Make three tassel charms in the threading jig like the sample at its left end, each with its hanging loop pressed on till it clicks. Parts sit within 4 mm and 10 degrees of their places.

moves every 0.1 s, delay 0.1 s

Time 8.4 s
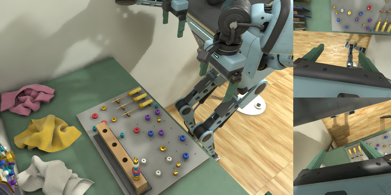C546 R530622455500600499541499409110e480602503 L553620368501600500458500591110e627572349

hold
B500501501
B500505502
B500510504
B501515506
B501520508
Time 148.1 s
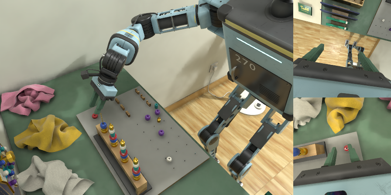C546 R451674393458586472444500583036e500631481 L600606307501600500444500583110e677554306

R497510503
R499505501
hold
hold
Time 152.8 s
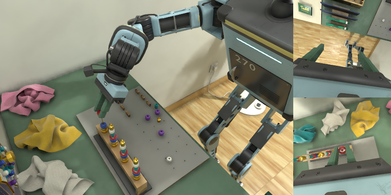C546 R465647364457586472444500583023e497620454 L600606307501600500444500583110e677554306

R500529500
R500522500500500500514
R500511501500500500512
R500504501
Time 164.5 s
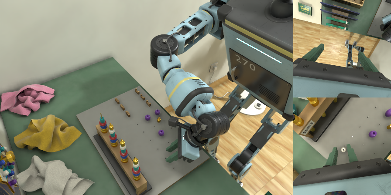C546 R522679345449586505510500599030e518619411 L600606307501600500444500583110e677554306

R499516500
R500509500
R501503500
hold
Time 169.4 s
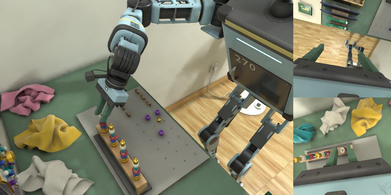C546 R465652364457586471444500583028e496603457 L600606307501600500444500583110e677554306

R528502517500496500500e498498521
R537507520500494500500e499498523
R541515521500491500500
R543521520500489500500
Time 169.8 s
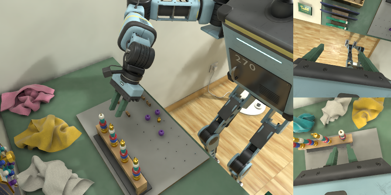C546 R478653371459585468438500578028e495603465 L600605307500600500444500583110e677554306

R544527519501489499500
R544524518501488500500
R544524518500488500500
R543524519500488500500
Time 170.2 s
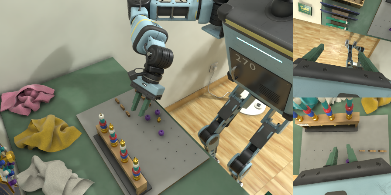C546 R497664380465585462425499566028e495607474 L600606307501600500444500583110e677553305

R541524518500489499500e501509512
R538524516501490499500e501510507
R525521510501492500500
R512517505500495500500
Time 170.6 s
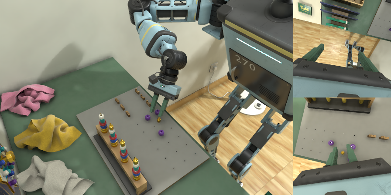C546 R514673387472586457416500554028e496612479 L600605307501600500444500583110e677554306

R504512502
R501506501
hold
hold
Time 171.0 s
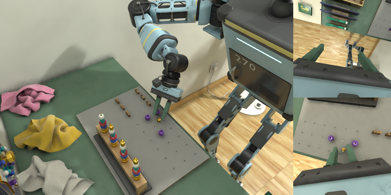C546 R516678388473586456414500552028e496616480 L600606307501600500444500583110e677554306

R500500500
hold
R500502500
R500509500
R500518501
R499520501
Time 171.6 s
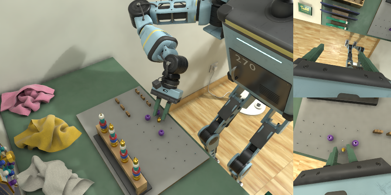C546 R516680388473586456414500552028e496616480 L600606307501600500444500583110e677554306

R499516500
R500508500
R500503500
hold
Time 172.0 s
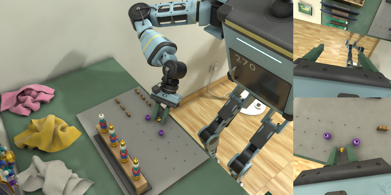C546 R516686388474586456414500552028e497620480 L600606307501600500444500583110e677554306

R500500500500500500472
hold
hold
hold
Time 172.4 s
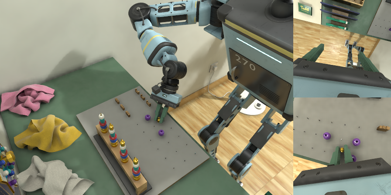C546 R516686388474586456414500552013e497620480 L600606307501600500444500583110e677554306

R500498500
R500490500500501500500
R498481499500504500500
R492472495500509500500
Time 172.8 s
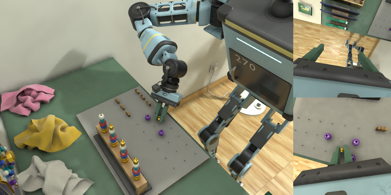C546 R515682388472585456416500554013e497618480 L600606307501600500444500583110e677554306

R486468491501514500500
R479470487501517500500
R476476485500517500500
R475480485500517500500
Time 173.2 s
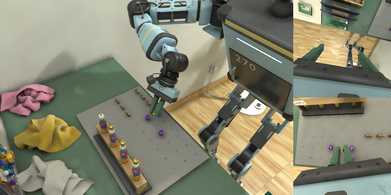C546 R509671384465586463428500569013e496614475 L600606307501600500444500583110e677554306

R475480486500518500500e499488478
R475480486500518500500e500487477
R475480486500518500500
R476480486500518500500
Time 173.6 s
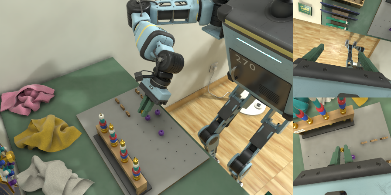C546 R498662377456586474448500586013e495609466 L600605307501600500444500583110e677554306

R476480486500517501500
R476481486500517501500
R476480486500518500500
R476480486500518500500
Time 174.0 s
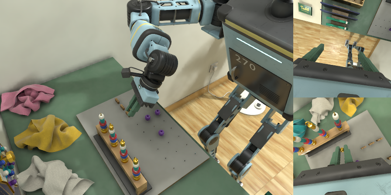C546 R487654371451586486472500596013e496605456 L600606307501600500444500583110e677553306

R476480486500518500500
R474480487500517500500
R474482489499516500500
R477486493499512501500
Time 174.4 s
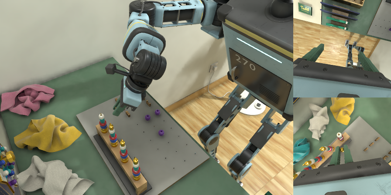C546 R475645365449586501501500600013e499601442 L600606307501600500444500583110e677553306

R482491497500508501500
R489496500500504501500
R494499501500502500500
R497499500
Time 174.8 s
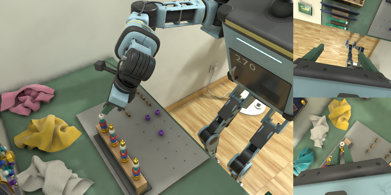C546 R470642364449586505509500600013e500600440 L600606307501600500444500583110e677553306

hold
R500500500
hold
hold
hold
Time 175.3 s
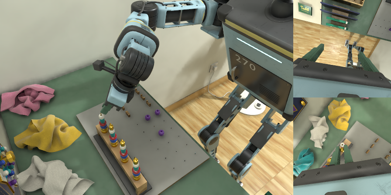C546 R469642365449586505510500600013e500600440 L600606307501600500444500583110e677554306

R492501501
R485502502
R487505502
R493508500
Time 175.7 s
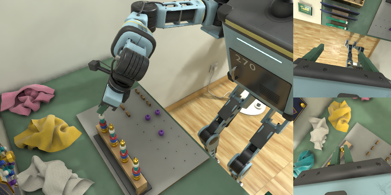C546 R465643365449586505510500600013e500600440 L600606307501600500444500583110e677554306

R498509500
R500509500e500500500
R500508500
R500507500
